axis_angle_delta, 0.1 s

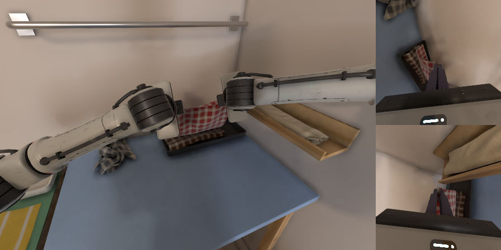R 714 -145 184, 89 -13 -45, -46 -19 -87, 8. L 636 48 184, 89 -5 -46, 46 18 87, 2. Base. Head 0 32. Camera 160 0 427, 85 0 -53, 0 -100 0

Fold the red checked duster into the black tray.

right rotation: 0.22 0.94 -0.27 0.1; gripper: 0.5
left position: 0.0 0.0 0.0; rotation: -0.40 0.90 0.17 0.1; gripper: 0.0
base: 0.0 0.0 0.0
head: 0.0 0.1
